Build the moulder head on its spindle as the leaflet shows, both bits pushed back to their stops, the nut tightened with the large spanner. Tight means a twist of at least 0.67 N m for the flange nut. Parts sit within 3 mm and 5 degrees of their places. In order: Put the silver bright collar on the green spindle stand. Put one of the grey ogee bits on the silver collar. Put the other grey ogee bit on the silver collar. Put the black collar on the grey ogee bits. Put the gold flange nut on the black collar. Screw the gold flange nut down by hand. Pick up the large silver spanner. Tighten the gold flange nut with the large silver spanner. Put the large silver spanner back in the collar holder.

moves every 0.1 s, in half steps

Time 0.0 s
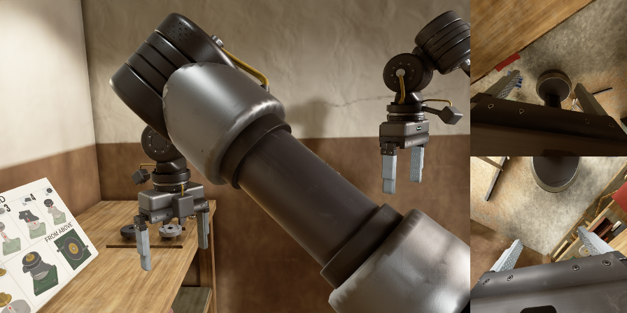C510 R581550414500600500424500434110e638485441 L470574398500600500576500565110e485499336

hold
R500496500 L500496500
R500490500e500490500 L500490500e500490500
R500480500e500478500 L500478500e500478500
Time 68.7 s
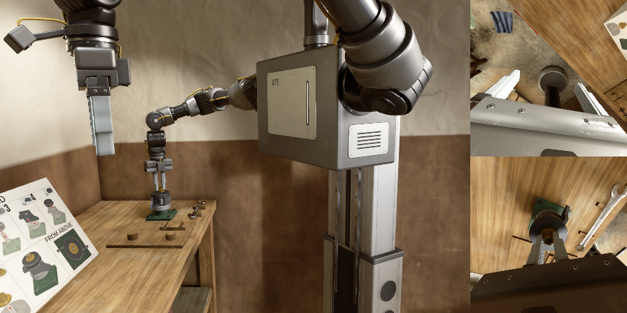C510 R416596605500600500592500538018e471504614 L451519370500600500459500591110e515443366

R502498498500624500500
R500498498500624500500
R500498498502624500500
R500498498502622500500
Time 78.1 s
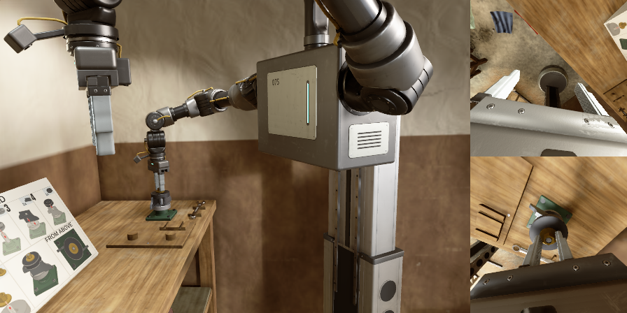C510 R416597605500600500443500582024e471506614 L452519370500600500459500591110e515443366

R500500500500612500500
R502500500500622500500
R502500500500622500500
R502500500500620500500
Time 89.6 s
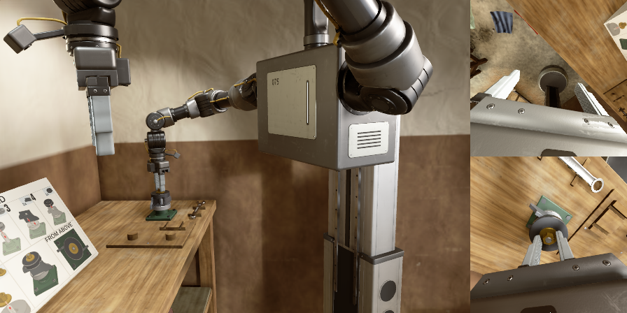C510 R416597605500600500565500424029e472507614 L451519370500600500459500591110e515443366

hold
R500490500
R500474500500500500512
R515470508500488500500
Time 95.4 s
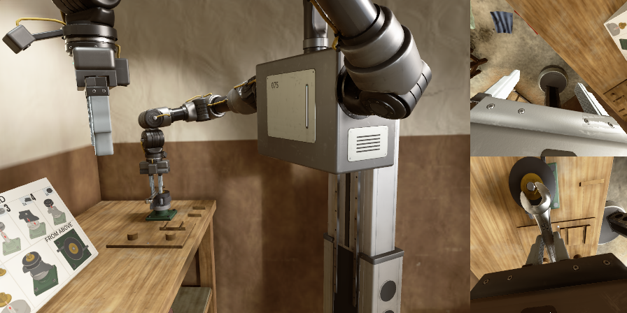C510 R418594582500600500600500500020e468512611 L451520370500600500459500591110e515444367

hold
hold
R502500500
hold
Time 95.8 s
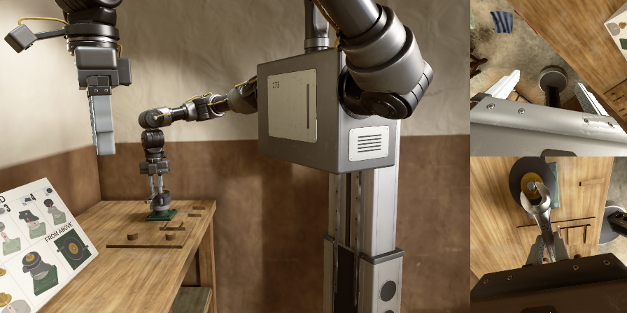C510 R418594582500600500600500500020e468512611 L452519370500600500459500591110e515444367

R502500498
R505502493498502498500
R507508491
R505514493
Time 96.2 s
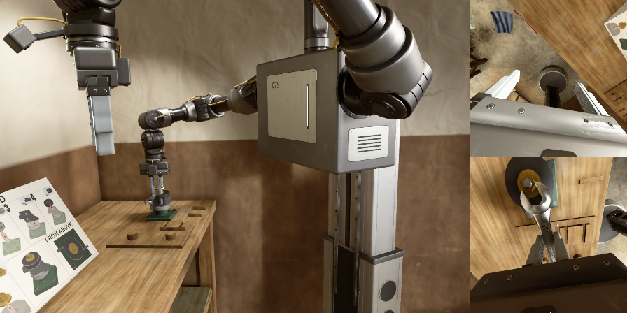C510 R418594582501600500600499499020e468512611 L452519370500600500459500591110e515444367

R502514498
R498510502
R499506504
hold
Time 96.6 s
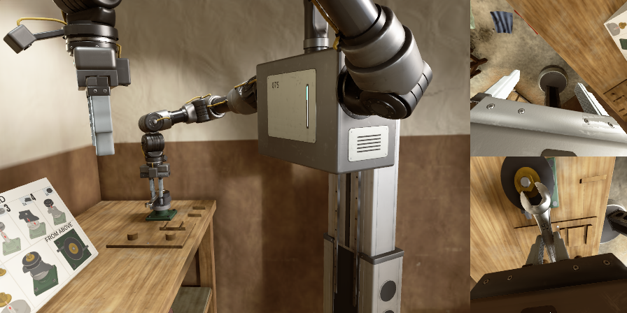C510 R418597582501600499600499499020e468513611 L451519370500600500459500591110e515444367

R500500500
R498498500
R496498501
R494498501500504500500
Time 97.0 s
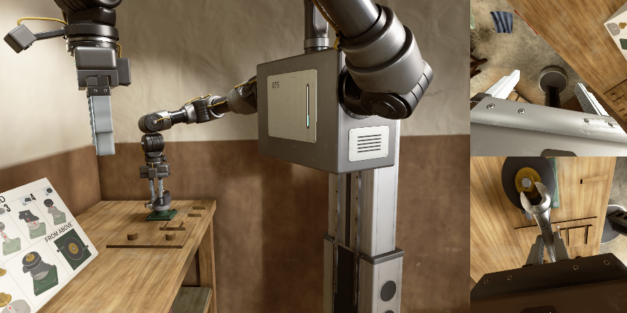C510 R418598582501600499600499499020e468513610 L452519370500600500459500591110e515444367

R494498503500506502500
R493500505500508502500
R491500509500508500500
R492500513500508500500
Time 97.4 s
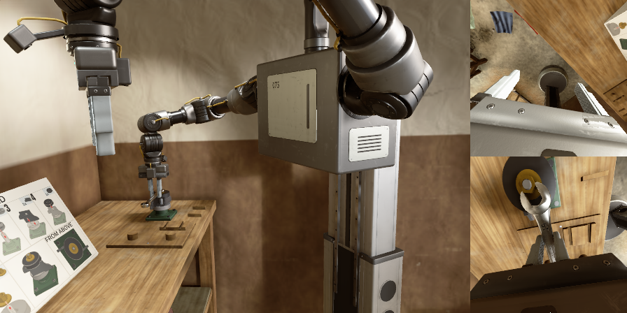C510 R417598582500600499600500493020e467514610 L452519370500600500459500591110e515444367

R493500519500506500500
R495498521
R498498514
hold
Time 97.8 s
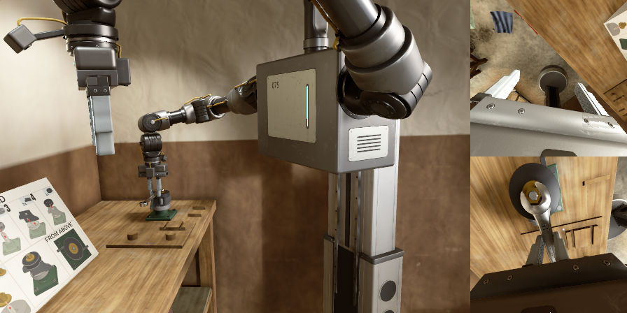C510 R415598586500600499600500491020e468513610 L451519370500600500459500591110e515444367

hold
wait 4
R502498500
hold
hold
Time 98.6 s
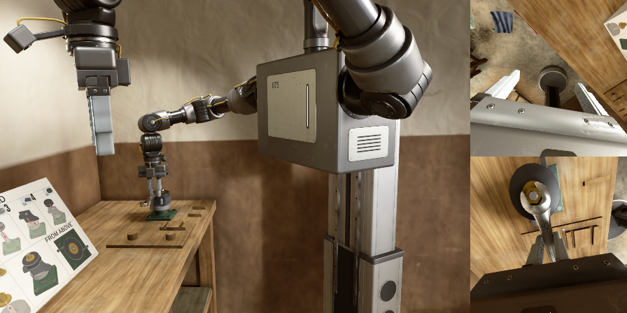C510 R415598586500600499600500491020e468513610 L451519370500600500459500591110e515444367

R498498500500508500500
R492498501500516500500
R486498502500526500500e489502492
R480498503500534500500e482496489
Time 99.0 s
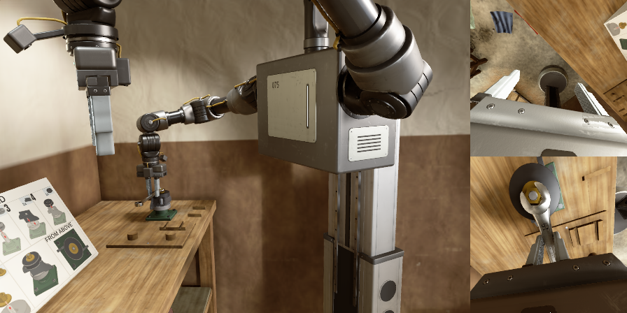C510 R413598586500600499598500478020e467514609 L452519370500600500459500591110e515444367

R479498505500538500500e482496489
R477498508500542500500e480498487
R477498510500542500500e480496487
R478498512500542500500e482500487
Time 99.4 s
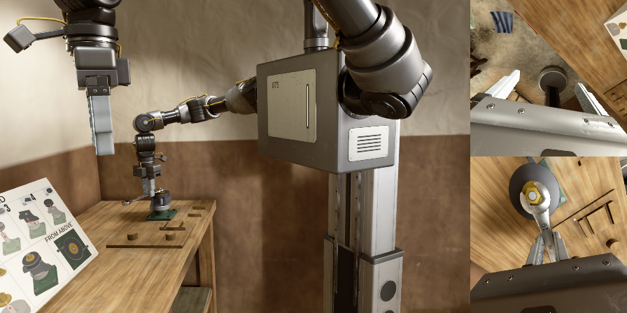C510 R408598588500600499587500452020e463513607 L451519370500600500459500591110e515444367

R480498513502540500500e482500487
R482500515502538498500e488498488
R484500515502534498500e486496488
R488500512500528500500
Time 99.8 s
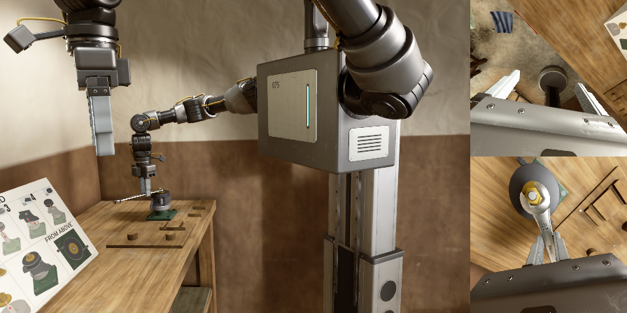C510 R404598590500600499575499434020e460513605 L452520370500600500459500591110e515444367

R491498509500520500500
R495500507500516500500
R497500507
hold
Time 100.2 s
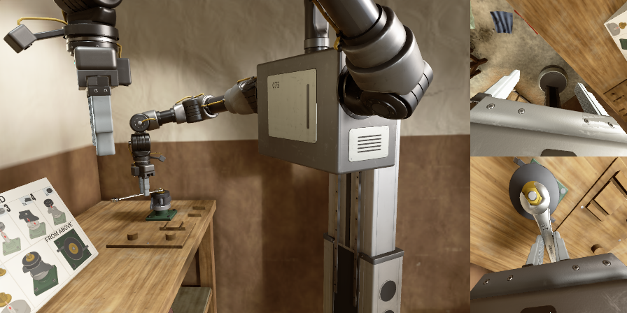C510 R403597591500600499569499428020e460513604 L452519370500600500459500591110e515444367

hold
R502500502502500500500
R504500499500496500500
R504492499500496500500
R504480499
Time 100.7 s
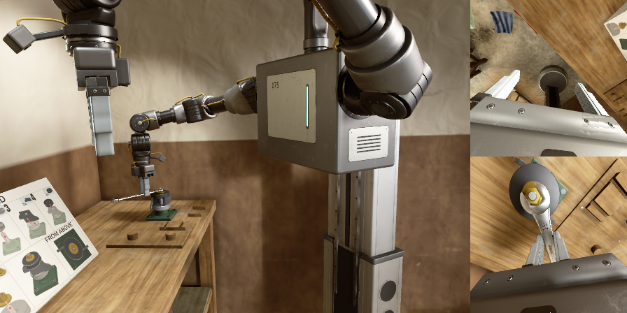C510 R403597591500600499570500429020e460512604 L451520370500600500459500591110e515444367

R502464500
R502456498e501474504
R502454498e499468504
R502456498e503468506
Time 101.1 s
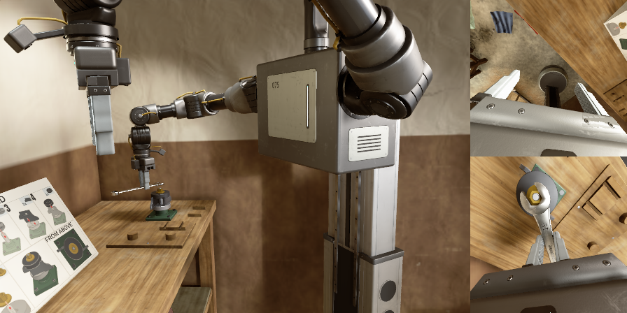C510 R404589591500600499570500429020e460508606 L452519370500600500459500591110e515444367

R502460502e503468506
R507464505e506468509
R515470508500496500500e514472514
R527482514500490500500e523484521
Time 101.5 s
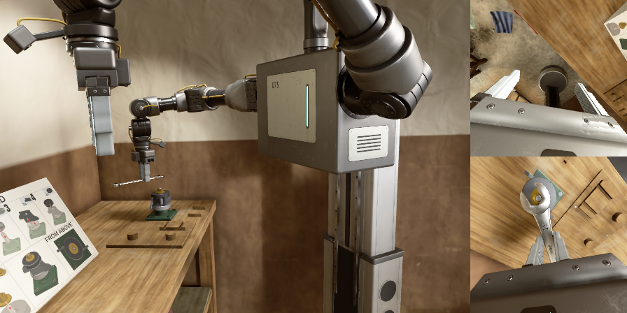C510 R405582592500600499571500430020e462501607 L451520370500600500459500591110e515444367

R551504528500478500500e548496533
R576526543500468500500
R591542552500464500500
R594548556500462500500
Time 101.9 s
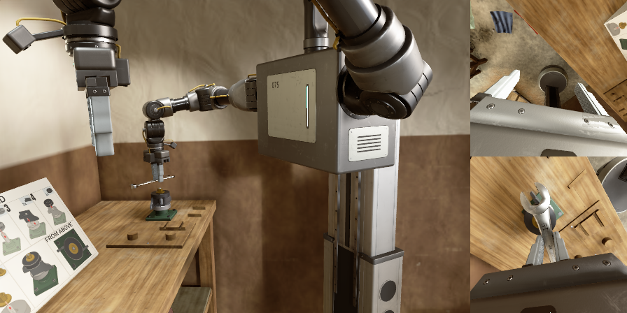C510 R419587600500600500584500445020e474501616 L451520370500600500459500591110e515444367

R596550556500462500500
R593550552500464500500e580500532
R589554549500466500500e573500525
R580558546500468500500e559500517
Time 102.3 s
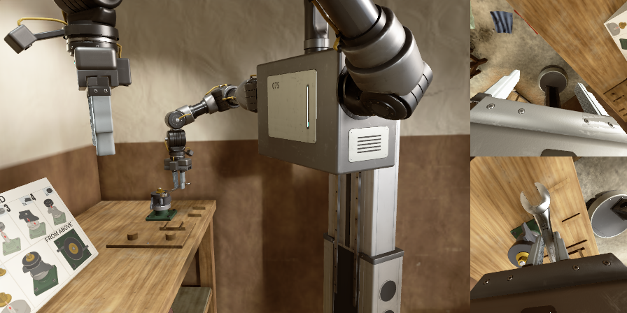C510 R438598611500600500595500470020e491501623 L452519370500600500459500591110e515444367

R571566541500474500500
R560570533500480500500
R549572529500482500500
R540570524500484500500
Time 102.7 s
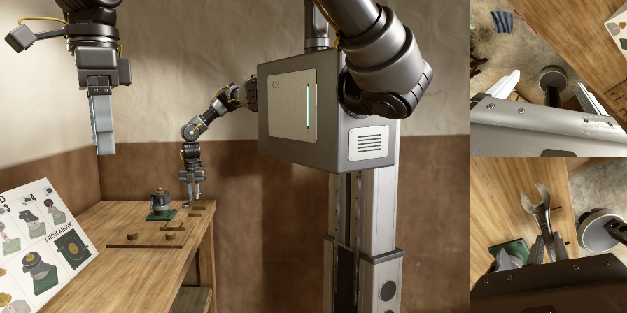C510 R450611618500600500599500485020e495501624 L452519370500600500459500591110e515444367

R524560512
R509546505e464504489
R502528500e468500491
R502514500e481498493
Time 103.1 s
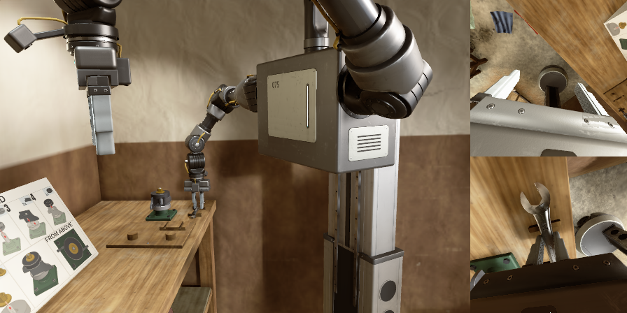C510 R454624620500600500600500490020e489502622 L452519370500600500459500591110e515444367

hold
hold
hold
hold
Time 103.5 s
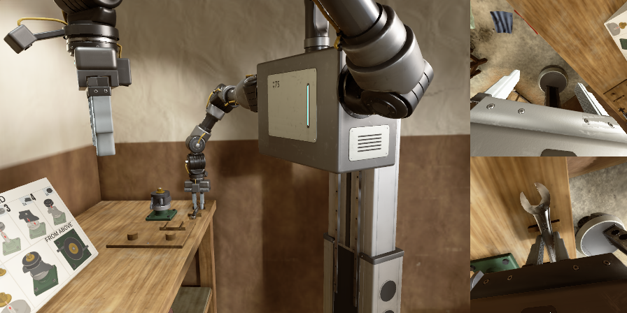C510 R455624620500600500600500490020e488502622 L452520370500600500459500591110e515444367

R500500500
hold
hold
hold
R500498500
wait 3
R500498500500500500518
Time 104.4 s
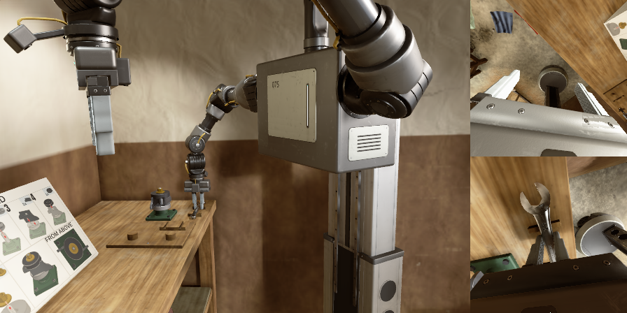C510 R455624621500600500599500490020e489502622 L452519370500600500459500591110e515444367

R500500500
hold
hold
hold
R500492500
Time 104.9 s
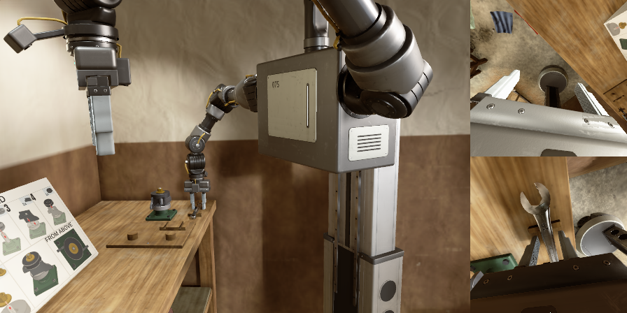C510 R454624621500600500599500490038e488502622 L452519370500600500459500591110e515444367

R500480498500498500500
R502458498
R502436498500500500522
R505422493
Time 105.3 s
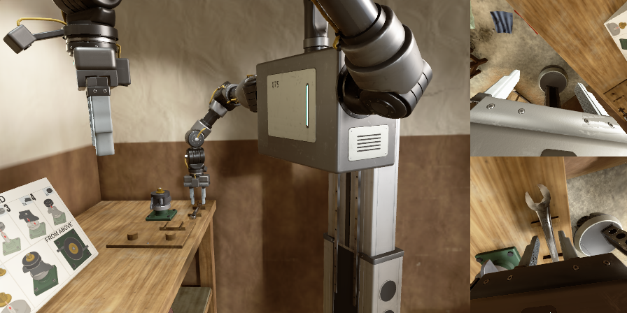C510 R454616620500600500600500491038e494499624 L451519370500600500459500591110e515444367

R510416484
R516416473
R522416460e558478511
R526416449
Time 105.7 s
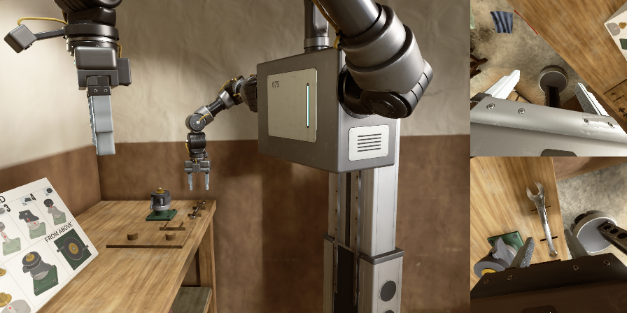C510 R457600616500600500600500491060e506493627 L452519370500600500459500591110e515444367

R528416445
R527430453
R521448466
R511470480
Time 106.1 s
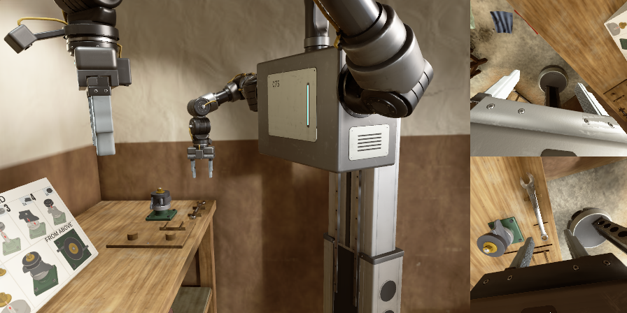C510 R463583606500600501600500490060e513489627 L452519370500600500459500591110e515444367

Re502490500
hold
hold
hold
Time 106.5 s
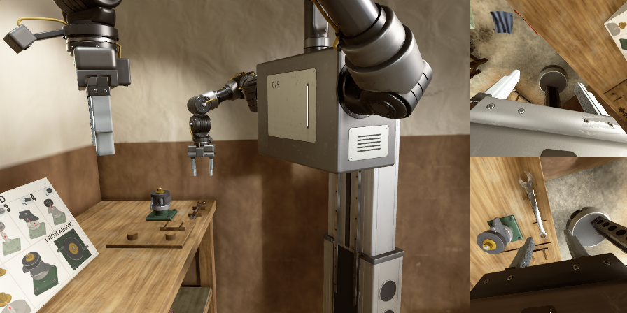C510 R463582605500600500600500490060e513488627 L451519370500600500459500591110e515444367

hold
hold
hold
hold
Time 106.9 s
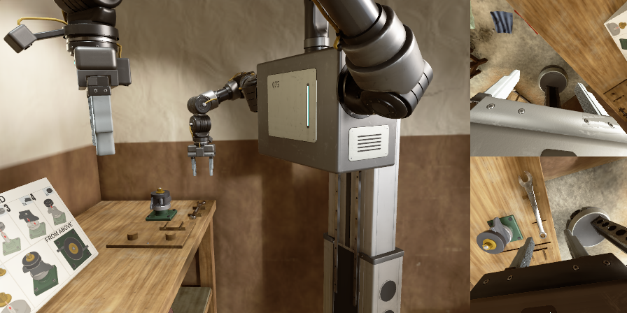C510 R463582605500600500600500490060e513488627 L452519370500600500459500591110e515444367

hold
hold
hold
hold
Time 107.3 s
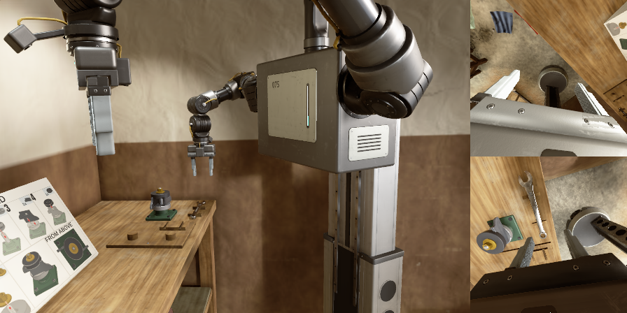C510 R463582605500600500600500490060e513488627 L452519370500600500459500591110e515444367

done
